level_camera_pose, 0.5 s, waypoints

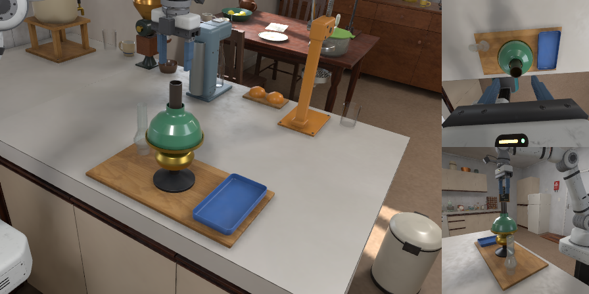R -86 357 947, 0 100 -1, 86 0 -51, 64. Base. Camera 734, 4 53 85, 100 -8 0
R478589487500600499586500449064 B500500500

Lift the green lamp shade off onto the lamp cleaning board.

R478589490500600500586500450064
